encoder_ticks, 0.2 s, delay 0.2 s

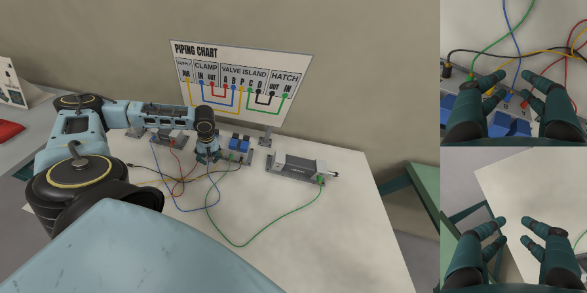R joints 75 102 -84 125 88 -81 -67, 331 -418 156, 0 0 -100, -1 100 0, 23, tips 19 -20 131, 19 20 131, -19 20 131, -19 -20 131. L joints 65 75 -82 124 74 -79 5, 378 280 92, 2 0 -100, -70 71 -1, 24, tips 19 20 131, 19 -20 131, -19 -20 131, -19 20 131. Torso joints 774. Base. Head 34 52. Camera 115 43 618, 51 35 -78, 56 -83 0
2905,3213,1093,3472,3046,1124,1284,23,19,-20,131,19,20,131,-19,20,131,-19,-20,131,2786,2897,1110,3463,2891,1145,2109,24,19,20,131,19,-20,131,-19,-20,131,-19,20,131,774,0,0,2048,2439,2635

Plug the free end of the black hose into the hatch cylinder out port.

2905,3212,1094,3471,3046,1123,1284,23,19,-20,131,19,20,131,-19,20,132,-19,-19,131,2723,3184,1091,3522,2927,1277,2152,24,19,20,131,19,-20,131,-19,-21,131,-19,20,131,774,0,0,2048,2438,2635
